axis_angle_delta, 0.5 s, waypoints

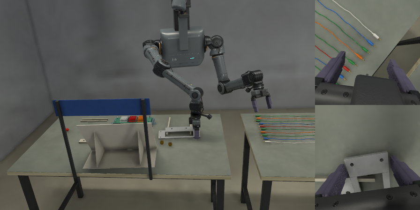R 495 20 20, -13 1 -99, 99 -7 -13, 94. L 553 435 187, 39 15 -91, 34 -94 0, 94. Base. Camera 2117 -220 958, -91 0 -40, 3 100 -7

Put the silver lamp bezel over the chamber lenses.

right position: 0.0 0.0 1.1; rotation: 0.01 -0.04 -1.00 0.5; gripper: 7.6
left position: 0.0 0.0 0.0
base: 0.0 0.0 0.0
